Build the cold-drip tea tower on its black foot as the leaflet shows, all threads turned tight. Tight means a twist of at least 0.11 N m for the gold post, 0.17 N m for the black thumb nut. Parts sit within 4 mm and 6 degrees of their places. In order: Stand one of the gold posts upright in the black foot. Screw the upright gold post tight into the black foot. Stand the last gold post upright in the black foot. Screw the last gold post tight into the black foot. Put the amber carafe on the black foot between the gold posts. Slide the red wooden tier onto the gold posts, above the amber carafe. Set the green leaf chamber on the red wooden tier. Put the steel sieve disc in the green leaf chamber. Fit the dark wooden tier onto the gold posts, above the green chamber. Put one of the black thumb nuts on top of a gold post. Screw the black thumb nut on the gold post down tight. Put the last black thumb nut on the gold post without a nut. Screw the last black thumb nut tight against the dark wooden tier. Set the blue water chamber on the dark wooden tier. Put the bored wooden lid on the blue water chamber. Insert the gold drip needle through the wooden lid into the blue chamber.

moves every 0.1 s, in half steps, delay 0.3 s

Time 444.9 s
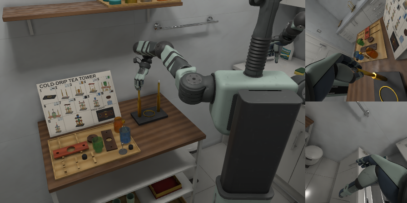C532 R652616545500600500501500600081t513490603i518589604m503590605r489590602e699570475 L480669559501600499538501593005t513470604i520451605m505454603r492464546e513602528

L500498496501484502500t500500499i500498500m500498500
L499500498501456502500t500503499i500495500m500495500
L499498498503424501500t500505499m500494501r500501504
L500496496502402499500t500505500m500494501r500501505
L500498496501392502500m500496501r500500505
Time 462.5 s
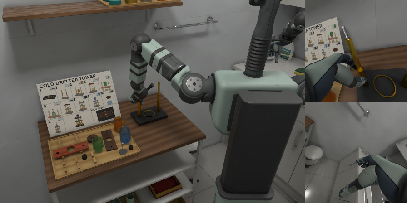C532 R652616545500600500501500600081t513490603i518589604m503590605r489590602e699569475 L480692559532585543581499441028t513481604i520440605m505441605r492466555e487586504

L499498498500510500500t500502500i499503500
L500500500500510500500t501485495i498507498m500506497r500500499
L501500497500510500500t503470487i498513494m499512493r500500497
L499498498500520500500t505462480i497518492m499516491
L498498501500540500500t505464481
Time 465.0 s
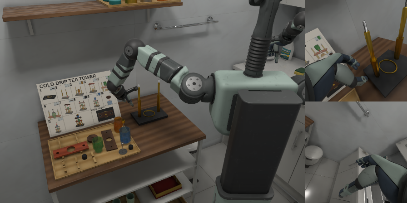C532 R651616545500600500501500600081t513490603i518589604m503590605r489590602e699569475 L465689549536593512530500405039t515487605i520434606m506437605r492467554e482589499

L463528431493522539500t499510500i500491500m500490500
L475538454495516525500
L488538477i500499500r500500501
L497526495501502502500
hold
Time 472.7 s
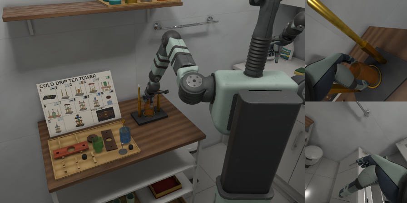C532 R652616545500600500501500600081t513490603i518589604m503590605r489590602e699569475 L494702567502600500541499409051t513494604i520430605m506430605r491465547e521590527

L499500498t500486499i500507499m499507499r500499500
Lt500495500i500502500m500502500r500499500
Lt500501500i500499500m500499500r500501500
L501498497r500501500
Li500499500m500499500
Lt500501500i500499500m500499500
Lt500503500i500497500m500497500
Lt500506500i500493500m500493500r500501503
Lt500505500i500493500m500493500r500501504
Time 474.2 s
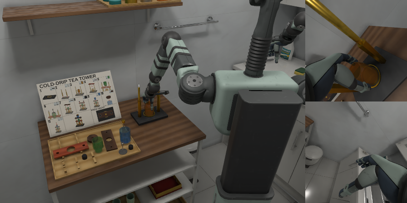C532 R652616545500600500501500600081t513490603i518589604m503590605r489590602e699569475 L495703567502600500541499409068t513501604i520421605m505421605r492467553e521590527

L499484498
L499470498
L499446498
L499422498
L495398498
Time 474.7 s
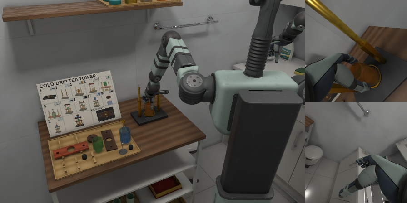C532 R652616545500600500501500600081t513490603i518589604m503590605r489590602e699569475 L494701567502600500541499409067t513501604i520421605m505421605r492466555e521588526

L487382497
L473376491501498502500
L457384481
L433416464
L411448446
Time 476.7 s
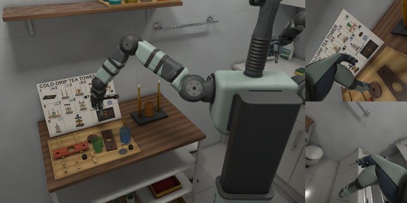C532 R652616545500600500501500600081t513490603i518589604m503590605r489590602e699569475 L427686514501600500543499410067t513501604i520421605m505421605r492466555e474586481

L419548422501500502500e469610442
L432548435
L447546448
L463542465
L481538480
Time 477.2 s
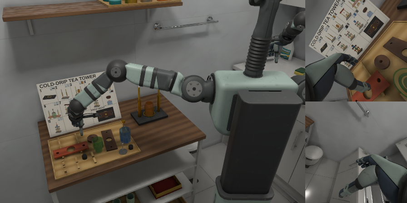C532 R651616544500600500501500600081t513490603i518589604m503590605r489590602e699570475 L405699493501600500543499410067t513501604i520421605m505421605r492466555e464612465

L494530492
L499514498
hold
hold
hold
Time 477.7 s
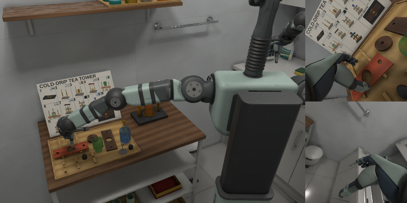C532 R652616544500600500501500600081t513490603i518589604m503590605r489590602e699570475 L399710487501600500543500410067t513501604i520421605m505421605r492466555e465629457

hold
hold
L504496498
hold
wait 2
L502524495500498500500
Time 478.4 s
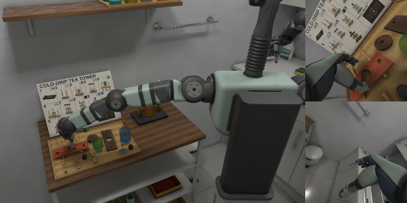C532 R651616545500600500501500600081t513490603i518589604m503590605r489590602e699570475 L399710487501600500543500410067t513501604i520421605m505421605r492466555e465628457

L504548494501498497500e512552483
L504554494501498497500e513554485
L499536494
L501520497
L502504499
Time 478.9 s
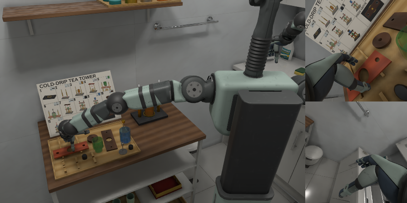C532 R652616545500600500501500600081t513490603i518589604m503590605r489590602e699569475 L399715487501600501544500410067t513501604i520421605m505421605r492466555e466633456

hold
hold
hold
hold
L503498501
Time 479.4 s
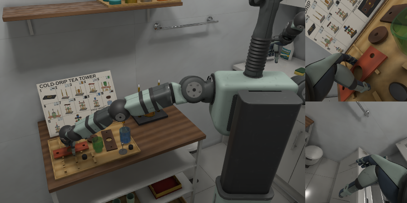C532 R651616545500600500501500600081t513490603i518589604m503590605r489590602e699570475 L399720487502600501544500410067t513501604i520421605m505421605r492466555e467639455

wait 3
Lt500496500i500504500m500504500
Lt500494500i500505500m500505500
Li500505500m500505500
Lt500495500i500505500m500505500
Lt500495500i500505500m500505500
Lt500499500i500501500m500502500
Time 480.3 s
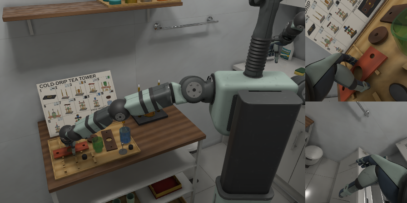C532 R651616545500600500501500600081t513490603i518589604m503590605r489590602e699570475 L399720487502600501544500410061t513498604i520424605m505424605r492466555e467638455

Lt500492500i500503500m500502500
Lt501485499i499506500m500506499r500500498
Lt501479498i499509500m500509499
Lr500500498
L502488499t501480498i500511500m500511499r500500498
L502474499r500500498
L507450505i499511499r500500498
L519428520
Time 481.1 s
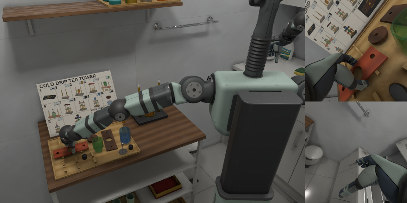C532 R651616545500600500501500600081t513490603i518589604m503590605r489590602e699570475 L399720487502600501544500410053t513493604i520428605m506428605r492466553e467638455

L533414539502502499500t501479498m499510498r500500498
L551408557
L560410566
L565410568r500499498
L570416568
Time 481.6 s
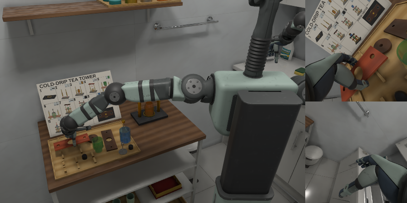C532 R651616544500600500501500600081t513490603i518589604m503590605r489590602e699570475 L403704492501600501544500410053t513494604i520428605m505428605r492466550e464613468

L574422568
L578428571e563414569
L582432571500498500500r500499499
L588436573
L591442571
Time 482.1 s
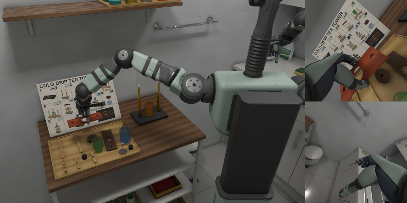C532 R652616545500600500501500600081t513490603i518589604m503590605r489590602e699570475 L420683510501600501544500410053t513494604i519429605m505428605r492465548e477588491

L593448570
L595452569
L595456569
L597458570
L599462569
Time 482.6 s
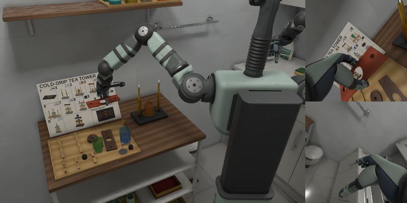C532 R652616545500600500501500600081t513490603i518589604m503590605r489590602e699569475 L440669527501600501545500411053t513494604i519429605m505428605r492464547e495574503

L601464568
L601466568
L600468566
L601470568e612502509
L601472568
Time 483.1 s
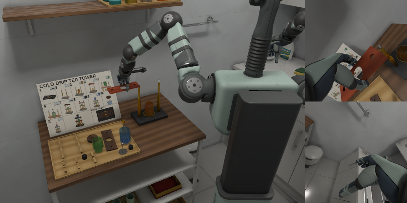C532 R652616545500600500501500600081t513490603i518589604m503590605r489590602e699569475 L468658547501600500545500411053t513494604i519429605m505428605r492464547e528564511

L591484562500500500500e584508498
L572504551e548502494
L546522533e512498496
L517532512e491502504
L501528502e488506508
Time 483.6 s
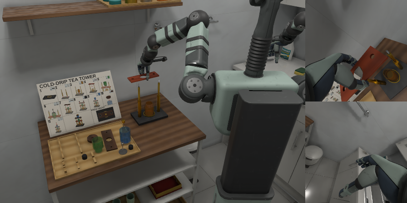C532 R652616545500600500501500600081t513490603i518589604m503590605r489590602e699569475 L493652564500600500545500411053t513494604i519429605m505428605r492464547e551565511

L496516497e495506507
Le499502503
hold
hold
Lt500479497
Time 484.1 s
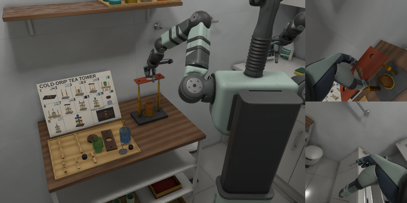C532 R652616545500600500501500600081t513490603i518589604m503590605r489590602e699570475 L497657567501600500545499411053t513494604i519429605m505428605r492464547e549566512

hold
L496500497
L496500497
hold
hold
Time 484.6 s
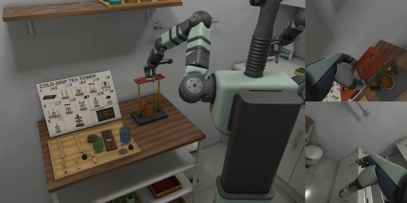C532 R652616545500600500501500600081t513490603i518589604m503590605r489590602e699570475 L497657567500600500545500411053t512494604i519429605m505428605r492464547e549566512

L497506499499498503500
L498514501497496504500
L501516502497496504500
L500514500
L499518498
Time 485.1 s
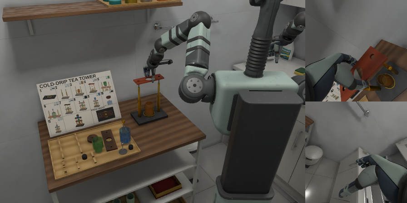C532 R652616544500600500501500600081t513490603i518589604m503590605r489590602e699570475 L496659567499600499546499411053t512494604i519429605m505428605r492464547e550567513

L498526496
L498532496
L499530498
L499518498
L499506498
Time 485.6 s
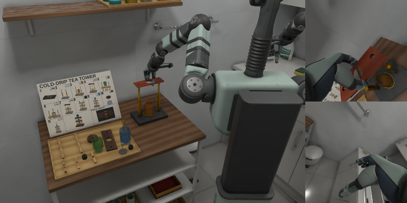C532 R652616545500600500501500600081t513490603i518589604m503590605r489590602e699570475 L496664567498600498547499412053t512494604i519429605m505428605r492464547e550569515

hold
hold
L499508498
L499520498
L501536497
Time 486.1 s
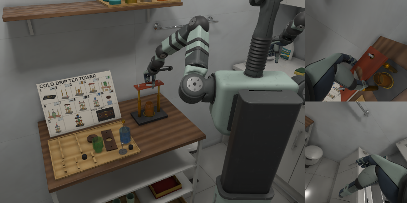C532 R652616545500600500501500600081t513490603i518589604m503590605r489590602e699570475 L496667567498600498547499412053t512494604i519429605m505428605r492464547e549572517

L501544497
L501550497
L499550498
L501550497t502479498
L501548497
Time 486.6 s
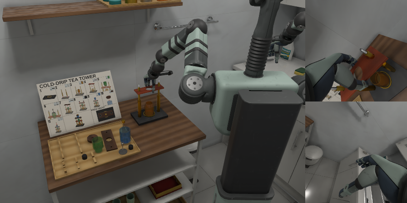C532 R652616545500600500501500600081t513490603i518589604m503590605r489590602e699570475 L496677567498600498547499412053t512494604i519429605m505428605r492464547e547577522

L501538497
L501528497
L499514498
L499504498
hold
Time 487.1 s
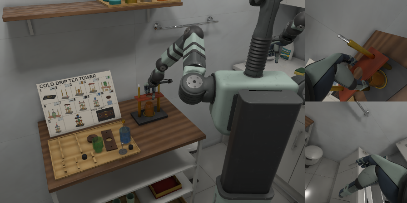C532 R652616545500600500501500600081t513490603i518589604m503590605r489590602e699570475 L496687567498600498547499412053t512494604i519429605m505428605r492464547e546584526

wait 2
Lt501484499i500507500m500507499
Lt500495500i500502500m500502500
Lt500501500i500499500m500499500
L499498498
Li500499500m500499500
Lt500501500i500499500m500499500
Lt500503500i500497500m500497500
Lt500506500i500494500m500494500r500501502
Lt500505500i500495500m500495500r500502505
Lt501502500r500502505
Lr500501505
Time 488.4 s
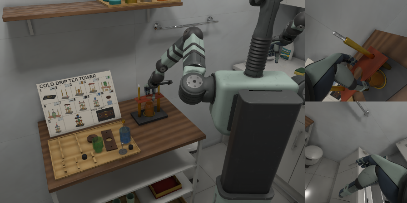C532 R652616545500600500501500600081t513490603i518589604m503590605r489590602e699570475 L496688567498600498547499412059t512497604i520426605m505426605r492464547e545585526

L499498498r500500504
hold
L499496498
L499494498
L501484497
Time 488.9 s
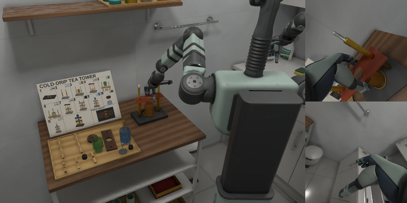C532 R652616545500600500501500600081t513490603i518589604m503590605r489590602e699570475 L496688567498600498547499412068t513501604i520421605m505421605r492466554e545585526

L498468496
L487438497502494499500
L474410493502488499500e506446468
L454400478502484499500e499442462
L435408463500482500500
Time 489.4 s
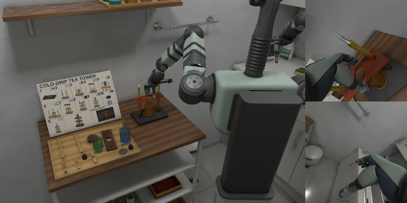C532 R652616545500600500501500600081t513490603i518589604m503590605r489590602e699570475 L496683567498600498548499412068t513501604i520421605m505421605r492466555e546580523

L421436439500480500500
L414464422500478500500
L417494409502478499500
L421512405502480499500
L426526401502480499500
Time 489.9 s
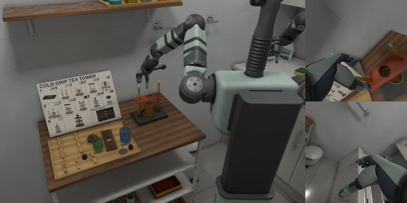C532 R652616544500600500501500600081t513490603i518589604m503590605r489590602e699570475 L482663558499600499561500421068t513501604i520421605m505421605r492466555e540567515

L430534401500480500500
L434538399501482502500
L434540399501486502500e411522488
L435540401500492500500e403526479
L435542401
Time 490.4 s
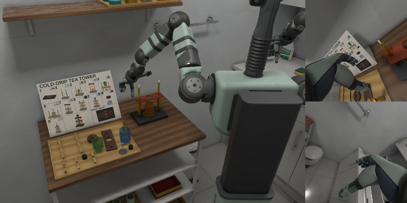C532 R652616545500600500501500600081t513490603i518589604m503590605r489590602e699570475 L464667536500600500573500432068t513501604i520421605m505421605r492466555e525566512

L434542399
L436540398
L437538400
L438540403
L443546412
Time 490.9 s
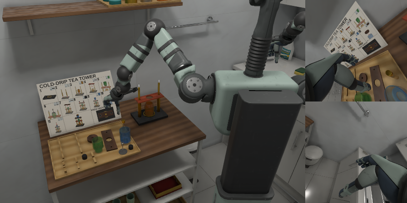C532 R652616545500600500501500600081t513490603i518589604m503590605r489590602e699570475 L446680509500600500577500437068t513501604i520421605m505421605r492466555e493575502

L454548429
L474546457
L492536484499500503500
L502520499
hold
